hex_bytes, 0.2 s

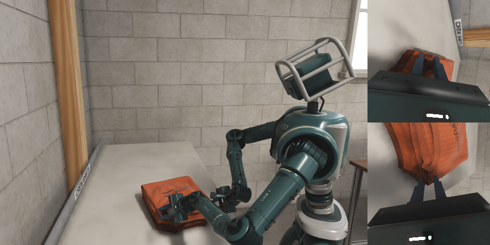R 141 641 1068, -42 63 65, -20 -76 62, 24. L -91 642 1004, -73 54 43, -21 -77 61, 24. Base. Camera 1527, 0 23 97, 100 0 0

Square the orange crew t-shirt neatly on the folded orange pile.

81079B795800800800C8683579C7A4800800800C74800800800
